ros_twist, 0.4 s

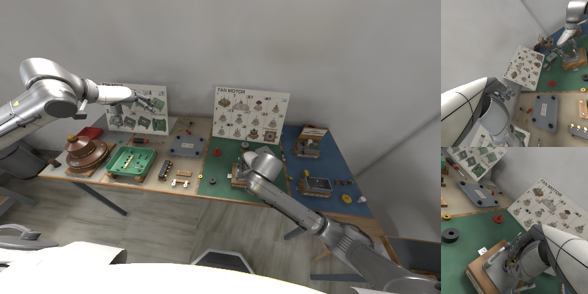R 527 -56 78, 5 2 -100, 95 31 5, 8, tips 17 39 134, 25 62 135, 7 63 135, -11 46 60. L 541 385 338, 26 8 -96, -71 69 -14, 104, tips 9 10 133, 25 -112 135, 7 -113 135, -11 -113 131. Base. Head 7 49. Camera 132 12 682, 65 8 -75, 13 -99 0

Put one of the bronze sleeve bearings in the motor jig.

right_twist: {linear: {x: 0.001, y: 0.005, z: -0.008}, angular: {x: 0.00, y: 0.00, z: 0.00}}
right_gripper: {position: 0.000}
right_thumb: {thumb_x: 0.000, thumb_y: 0.000, thumb_z: 0.000}
right_index: {index_x: 0.000, index_y: 0.000, index_z: 0.000}
right_middle: {middle_x: 0.000, middle_y: 0.000, middle_z: 0.000}
right_ring: {ring_x: 0.000, ring_y: 0.000, ring_z: 0.000}
left_twist: {linear: {x: 0.000, y: 0.000, z: 0.000}, angular: {x: 0.00, y: 0.00, z: 0.00}}
left_gripper: {position: 0.104}
left_thumb: {thumb_x: 0.000, thumb_y: 0.000, thumb_z: 0.000}
left_index: {index_x: 0.000, index_y: 0.000, index_z: 0.000}
left_middle: {middle_x: 0.000, middle_y: 0.000, middle_z: 0.000}
left_ring: {ring_x: 0.000, ring_y: 0.000, ring_z: 0.000}
cmd_vel: {linear: {x: 0.000, y: 0.000}, angular: {z: 0.000}}
head: {pan: 0.00, tilt: 0.00}
